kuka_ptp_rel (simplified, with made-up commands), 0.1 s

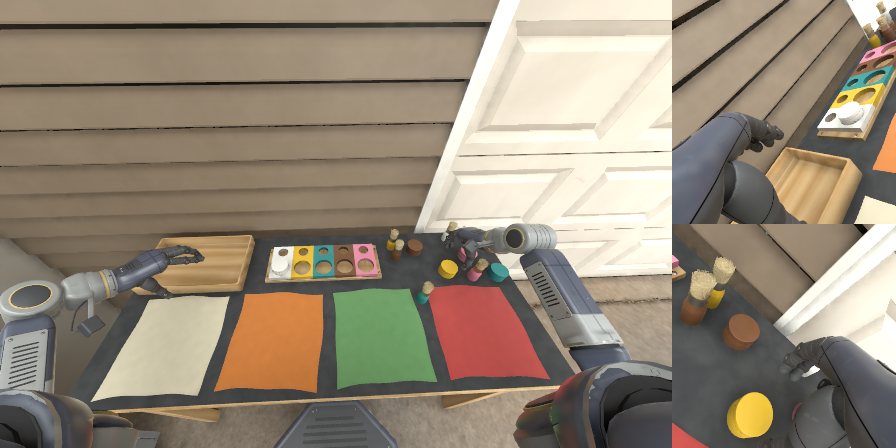R joints 77 52 -74 87 56 -63 -9, 518 -397 101, 0 -1 -100, 99 14 0, 70, tips 15 4 125, 24 89 126, 6 89 125, -10 40 66, -21 39 60. L joints 96 43 -66 88 96 -77 -66, 441 386 153, 32 -27 -91, -69 58 -42, 96, tips 15 12 123, 21 -106 124, 4 -106 125, -13 -107 122, -28 -104 102. Torso joints 610. Base. Camera 113 -4 673, 70 -3 -72, -4 -100 0

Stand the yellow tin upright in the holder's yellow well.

R: PTP_REL {A1 0.14, A2 -1.48, A3 -0.56, A4 -1.36, A5 -0.70, A6 1.60, A7 -1.29}
R: GRIP(70.1)
L: PTP_REL {A1 0.09, A2 -0.07, A3 -0.04, A4 0.09, A5 -0.04, A6 -0.02, A7 0.00}
